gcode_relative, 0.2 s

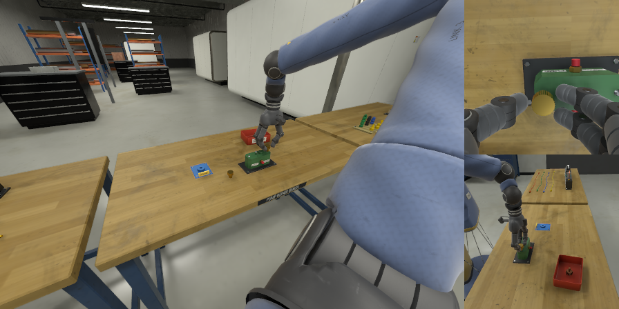R 468 -703 103, 0 -1 -100, 44 90 -1, 31, tips 0 -28 177, 15 26 178, -15 26 178. Camera 114 -73 476, 59 -62 -52, -73 -69 0

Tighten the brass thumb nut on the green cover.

G91 G1 X1.2 Y0.1 Z-0.1 A0.0 B0.1 C21.6 S31.3
